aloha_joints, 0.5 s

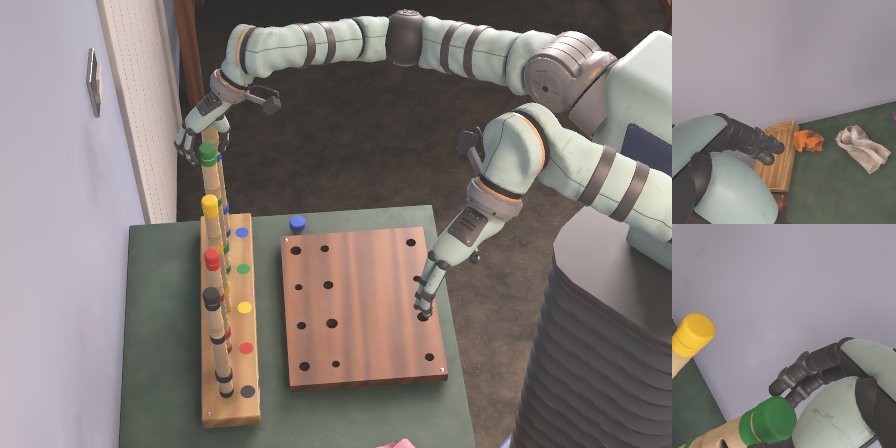R joints 4 73 20 80 87 -83 31, 409 -658 334, 2 -1 -100, 93 -37 2, 38, tips 12 14 105, 21 64 106, 5 64 105. L joints 122 23 -75 63 119 -107 100, 504 -79 596, 0 0 -100, -100 0 0, 81, tips 13 10 103, 18 -89 104, 3 -90 105. Torso joints 409. Base. Camera 1174 382 1668, -46 -45 -77, -69 73 -1
[2.126, 0.406, -1.304, 1.096, 2.077, -1.873, 1.750, 1.00, 0.013, 0.010, 0.103, 0.018, -0.089, 0.104, 0.003, -0.090, 0.105, 0.063, 1.274, 0.343, 1.391, 1.527, -1.450, 0.533, 0.47, 0.012, 0.014, 0.105, 0.021, 0.064, 0.106, 0.005, 0.064, 0.105, 0.409, 0.000, 0.000, 0.000]

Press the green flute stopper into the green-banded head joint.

[2.126, 0.406, -1.303, 1.094, 2.076, -1.873, 1.749, 1.00, 0.013, 0.010, 0.103, 0.018, -0.089, 0.104, 0.003, -0.090, 0.105, -0.018, 1.138, 0.370, 1.426, 1.360, -1.253, 0.439, 0.51, 0.013, 0.013, 0.105, 0.020, 0.066, 0.106, 0.006, 0.066, 0.105, 0.409, 0.000, 0.000, 0.000]
